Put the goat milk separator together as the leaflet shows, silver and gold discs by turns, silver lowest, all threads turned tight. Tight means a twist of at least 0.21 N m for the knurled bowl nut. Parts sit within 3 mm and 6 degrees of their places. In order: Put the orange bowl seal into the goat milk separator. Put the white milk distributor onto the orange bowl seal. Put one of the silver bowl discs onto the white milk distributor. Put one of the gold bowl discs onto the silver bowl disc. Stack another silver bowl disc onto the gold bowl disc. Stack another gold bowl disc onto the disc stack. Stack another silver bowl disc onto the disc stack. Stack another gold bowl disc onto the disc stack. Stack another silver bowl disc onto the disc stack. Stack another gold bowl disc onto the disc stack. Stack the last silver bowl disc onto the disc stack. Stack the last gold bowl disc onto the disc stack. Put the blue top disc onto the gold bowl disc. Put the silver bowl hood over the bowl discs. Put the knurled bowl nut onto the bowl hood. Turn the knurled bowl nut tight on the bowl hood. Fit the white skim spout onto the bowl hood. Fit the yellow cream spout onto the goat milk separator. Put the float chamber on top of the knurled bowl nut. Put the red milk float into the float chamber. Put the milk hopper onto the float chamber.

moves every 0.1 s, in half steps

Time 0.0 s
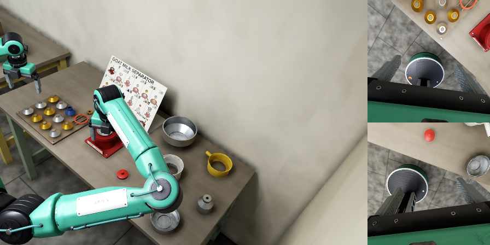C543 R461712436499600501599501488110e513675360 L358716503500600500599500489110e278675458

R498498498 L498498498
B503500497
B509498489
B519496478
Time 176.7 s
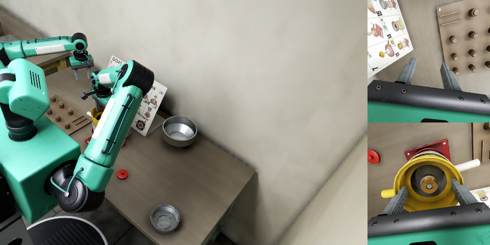C543 R439749511500600500425500567089e482643444 L400744573500600500413500450050e314703541

hold
hold
R499498496500500500490
hold
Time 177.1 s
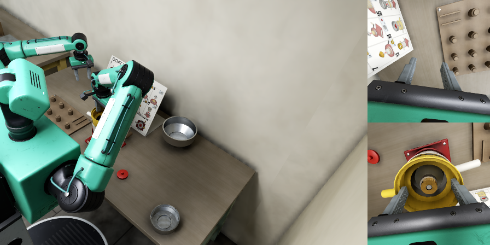C543 R439749511500600500425500567079e482643444 L400744573500600500413500450050e314703541

hold
hold
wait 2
R502482498
R503464496500498500500
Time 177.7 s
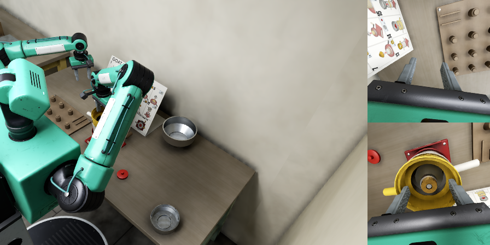C543 R439747511500600500425500567079e482643444 L400744573500600500413500450050e314703541

R513446490500492500500
R528444480500484500500
R559458458500470502500
R588478436500454502500
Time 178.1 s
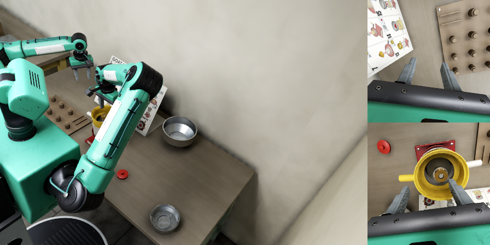C543 R448738505500600500415500553079e490639436 L399744573500600500413500450050e314703541

R603498422498444500500e600502430
R604512414498440500500e599510426
R597520410498438500500
R595524407498436500500
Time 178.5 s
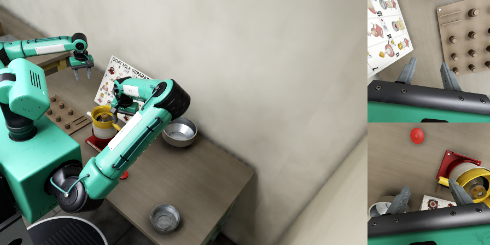C543 R469740488500600500401500512079e511640420 L400744573500600500413500450050e313703541

R592530405498432500500
R588532404500430500500e586542406
R584536400500430500500e579546399
R579538399498430500500e586574392
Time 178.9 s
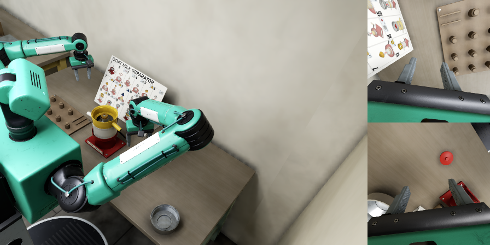C543 R488748468500600501407500462079e530649399 L400744573500600500413500450050e313703541

R577542397498428500500e591608383
R575544397498428500500e578614375
R571548396498430500500e557612369
R567548394498432500500e536612364
